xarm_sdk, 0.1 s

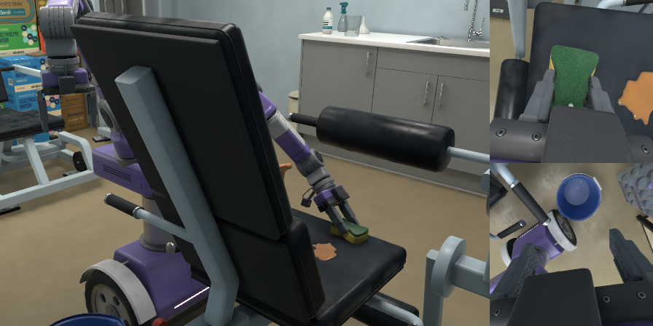R 247 -473 948, 1 0 -100, -40 -92 0, 94. L 650 149 591, 72 -9 -68, -13 -99 0, 43. Camera 1269 -1046 1257, -61 71 -34, 76 66 2
right.set_servo_cartesian([246.8, -472.8, 947.9, -179.8, -0.3, -23.5])
right.set_gripper_position(850)
left.set_servo_cartesian([650.1, 148.7, 591.1, 180.0, -46.9, -7.2])
left.set_gripper_position(384)

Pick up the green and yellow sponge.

right.set_servo_cartesian([246.9, -472.8, 948.0, -179.8, -0.3, -23.5])
left.set_servo_cartesian([654.2, 142.6, 602.1, 180.0, -46.9, -14.2])
left.set_gripper_position(522)
